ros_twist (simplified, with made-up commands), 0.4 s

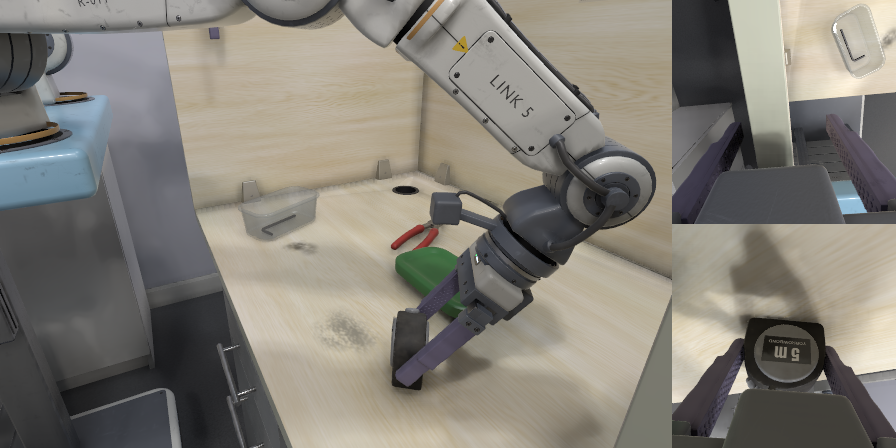R 639 -422 32, -45 36 -82, -62 -79 0, 71. L 574 204 363, 0 0 -100, 0 -100 0, 80. Camera 419 -706 340, 38 83 -41, 90 -43 -2

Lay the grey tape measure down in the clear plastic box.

right_twist: {linear: {x: 0.001, y: 0.016, z: 0.079}, angular: {x: 0.16, y: -0.22, z: 0.35}}
right_gripper: {position: 0.061}
left_twist: {linear: {x: 0.000, y: 0.000, z: 0.000}, angular: {x: 0.00, y: 0.00, z: 0.00}}
left_gripper: {position: 0.080}
